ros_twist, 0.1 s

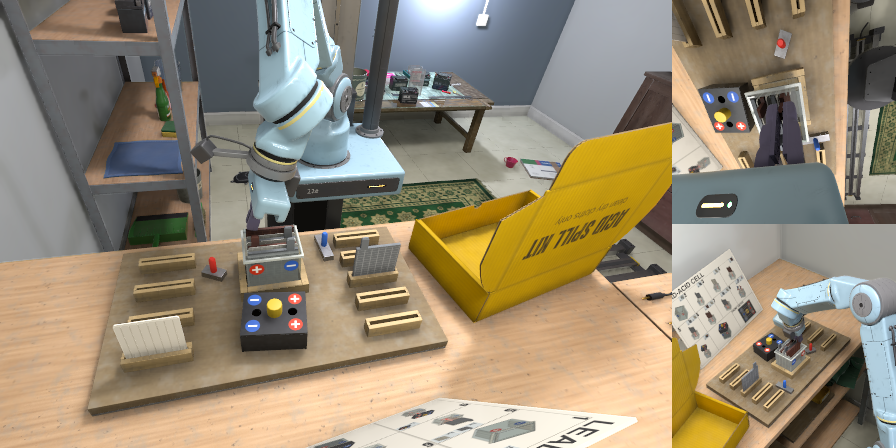R 536 -224 139, 1 -31 -95, -100 0 -2, 4. Camera 1003 -245 513, -74 24 -63, 25 97 8

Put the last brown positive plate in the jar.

twist: {linear: {x: -0.001, y: -0.002, z: -0.035}, angular: {x: 0.02, y: 0.03, z: 0.00}}
gripper: {position: 0.000}
